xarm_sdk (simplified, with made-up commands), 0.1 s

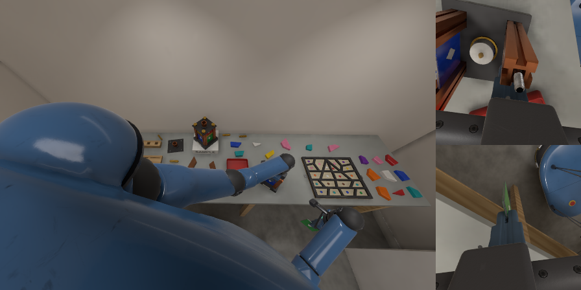R 387 -324 156, 0 0 -100, -97 25 0, 2. L 536 -81 103, 0 0 -100, -100 9 0, 2. Base. Camera 92 35 945, 48 29 -83, 51 -86 0
right.set_servo_cartesian([387.2, -323.9, 156.4, 180.0, 0.0, -104.2])
right.set_gripper_position(18)
left.set_servo_cartesian([535.6, -81.3, 102.8, 180.0, 0.0, -95.2])
left.set_gripper_position(18)
base.move(0.0, 0.0, 0.0)

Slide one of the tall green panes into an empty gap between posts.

right.set_servo_cartesian([387.0, -323.6, 156.7, 180.0, 0.0, -104.2])
right.set_gripper_position(0)
left.set_servo_cartesian([535.3, -80.7, 100.3, 180.0, 0.3, -95.1])
left.set_gripper_position(5)
base.move(0.1, -0.1, 0.0)
